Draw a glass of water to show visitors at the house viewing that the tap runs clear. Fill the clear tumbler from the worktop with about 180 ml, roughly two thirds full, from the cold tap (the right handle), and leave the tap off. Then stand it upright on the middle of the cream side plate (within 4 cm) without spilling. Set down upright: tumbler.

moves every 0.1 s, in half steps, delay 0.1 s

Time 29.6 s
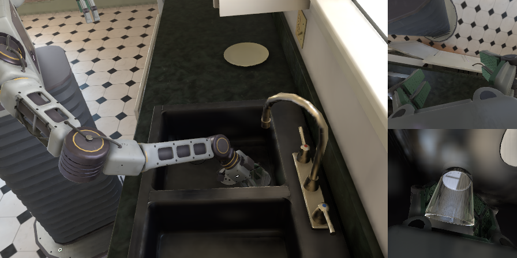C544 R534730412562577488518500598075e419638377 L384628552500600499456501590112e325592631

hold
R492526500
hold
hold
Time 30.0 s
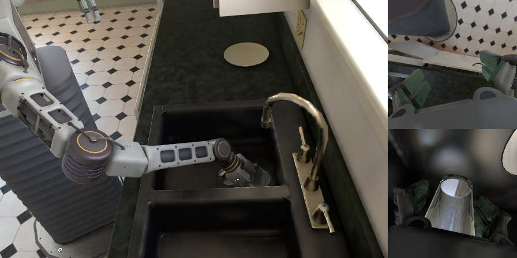C544 R533734411561579488518500598110e419640378 L385629552500600499456501590112e325592631

hold
hold
hold
hold
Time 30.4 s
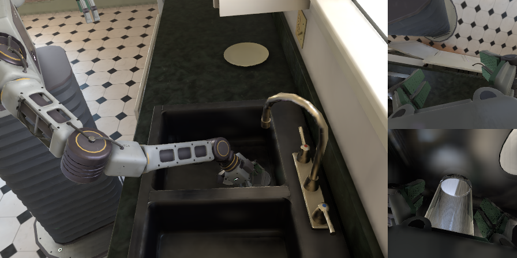C544 R533734412560579488518500598112e419639378 L385628552500600499456501590112e325591631

hold
hold
R496492501
R494490503
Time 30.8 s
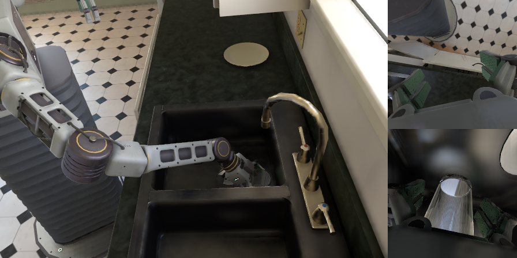C544 R533734412560579489518500598112e419639378 L385628552500600499456501590112e325591631

hold
R497496500
hold
hold
R492486503
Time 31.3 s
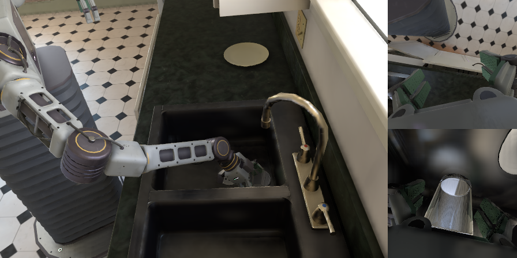C544 R533733412560579489518500598112e419639377 L385628552500600499456501590112e325591631

R486470503
R475448503
R465430504500500500460
R460414503500500500460
